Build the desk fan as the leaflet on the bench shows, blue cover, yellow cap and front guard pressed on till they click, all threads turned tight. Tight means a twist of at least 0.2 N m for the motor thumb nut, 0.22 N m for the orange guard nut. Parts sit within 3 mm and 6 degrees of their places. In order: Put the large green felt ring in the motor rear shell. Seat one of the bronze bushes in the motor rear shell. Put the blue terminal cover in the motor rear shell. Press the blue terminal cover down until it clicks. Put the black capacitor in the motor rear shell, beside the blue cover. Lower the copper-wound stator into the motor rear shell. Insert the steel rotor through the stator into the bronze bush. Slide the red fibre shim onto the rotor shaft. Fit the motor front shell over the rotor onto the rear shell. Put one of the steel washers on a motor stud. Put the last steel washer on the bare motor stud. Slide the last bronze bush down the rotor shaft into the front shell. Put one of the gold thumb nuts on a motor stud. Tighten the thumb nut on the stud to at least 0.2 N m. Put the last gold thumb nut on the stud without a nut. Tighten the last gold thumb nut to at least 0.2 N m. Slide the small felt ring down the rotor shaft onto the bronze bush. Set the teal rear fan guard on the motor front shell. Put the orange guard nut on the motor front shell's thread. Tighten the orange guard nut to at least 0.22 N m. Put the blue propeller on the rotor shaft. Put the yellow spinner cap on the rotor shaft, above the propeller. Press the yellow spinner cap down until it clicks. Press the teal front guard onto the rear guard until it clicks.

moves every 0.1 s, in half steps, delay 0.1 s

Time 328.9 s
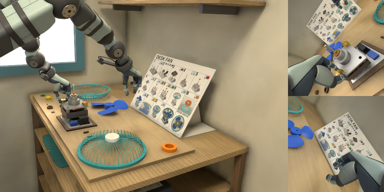C517 R489575507499600500568501574017t512519604i513560606m505537562r491534555e446493432 L417591524499600500420499440008t519475604i513447605m506462552r492464547e379482530

Lt501500500i500499500
Lt501500500
L498498498500502498500t499500500i500499500
hold
Lt499502500i500497500
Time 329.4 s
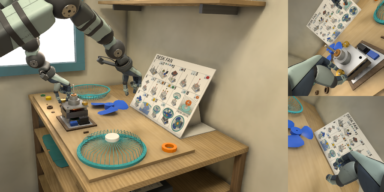C517 R489575507499600500568501574017t512519604i513560606m505537562r491534555e446493432 L417591525500600500420500440012t521478605i512445605m506462552r492464547e379482530

Lt496505499i500494499m500501503r500501502
Lt493505499i500495500m500501505r500501504
Lt494502500i500498500r500500505
Lm500500505r500501505
Lt498499500i500501500m500500505r500501504
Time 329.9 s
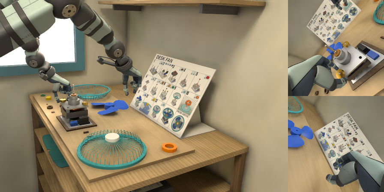C517 R489575507499600500568501574017t512519604i513560606m505537562r491534555e446493432 L417591525500600500420500441018t515482604i512439605m506463556r492465550e379482531

Lr500501503
hold
Lm499500501r500500501
hold
Lm500500501
L498500498
L498502498
L498502500500500502500
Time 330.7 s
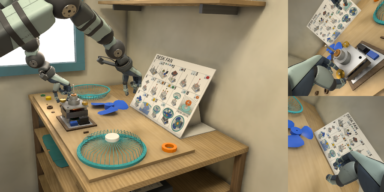C517 R489575507499600500568501574017t512519604i513560606m505537562r491534555e446493432 L417591524500600500420500441017t513481604i513440605m505463562r492466555e379482531

hold
hold
L498486498
L498472498
L498458498
